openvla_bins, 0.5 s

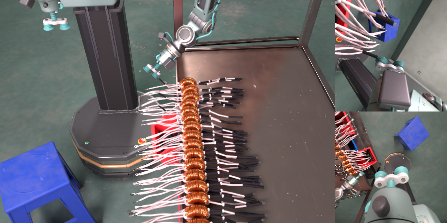R -326 -249 949, 4 71 70, -100 3 3, 40. L -64 -142 1193, -71 66 23, -59 -39 -70, 40. Camera 847, -4 -71 -70

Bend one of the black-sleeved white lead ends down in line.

128 128 128 128 128 128 255 142 142 140 140 134 109 255
